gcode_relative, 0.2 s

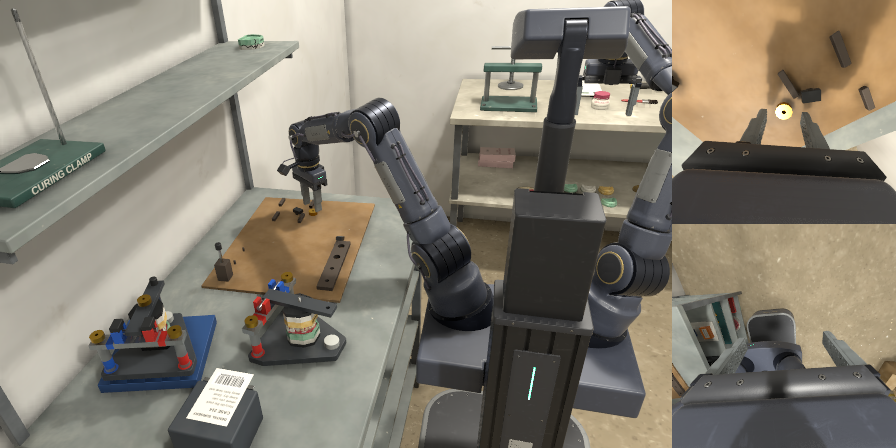R 418 -152 311, 0 0 -100, 0 -100 0, 110. L 298 601 47, 0 0 -100, 60 80 0, 48. Base. Camera -953 124 799, 81 26 -53, 27 -96 -7

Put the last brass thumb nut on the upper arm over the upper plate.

T2 G91 G1 X0.1 Y-0.6 Z-12.9 A0.0 B0.0 C0.0 S38.4
